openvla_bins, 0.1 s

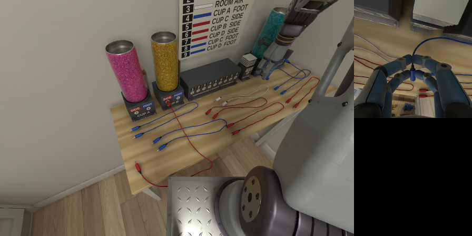R 415 -212 646, 1 57 82, 76 -53 37, 0, tips 19 -7 144, 18 5 143, -18 10 145, -18 -12 145. Base. Head 0 55. Camera 493, 0 -58 -82

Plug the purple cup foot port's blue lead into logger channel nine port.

122 132 126 129 104 97 0 128 128 128 128 128 128 128 128 128 128 128 128 128 128 128 128 128
